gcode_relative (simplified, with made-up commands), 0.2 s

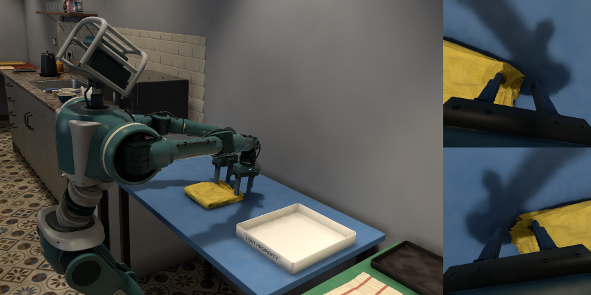R 596 -90 834, -10 0 -99, -99 2 10, 56. L 596 49 835, -10 1 -99, 99 4 -10, 57. Base. Camera -413 -1198 1507, 59 74 -31, 79 -61 5

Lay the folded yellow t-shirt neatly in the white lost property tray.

T1 G91 G1 X-0.2 Y-0.2 Z-7.8
T2 G91 G1 X-0.1 Y-0.1 Z-8.5
